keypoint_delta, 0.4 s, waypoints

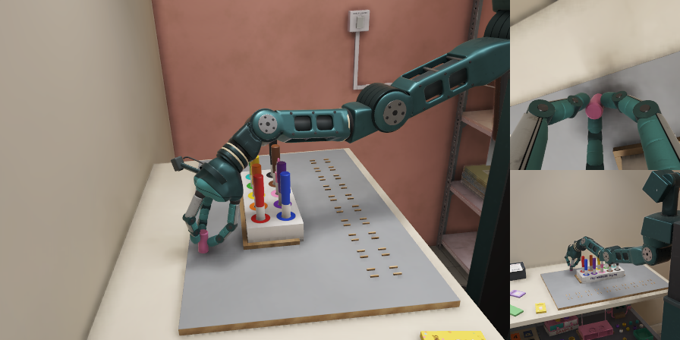R -128 441 678, -36 93 -12, 65 34 68, 18, tips 0 -17 153, 15 9 154, -16 9 154. Camera 498, -2 41 91, 100 6 0

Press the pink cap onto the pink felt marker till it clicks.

R500498500506502506495496494t500524485i469482475m531482476
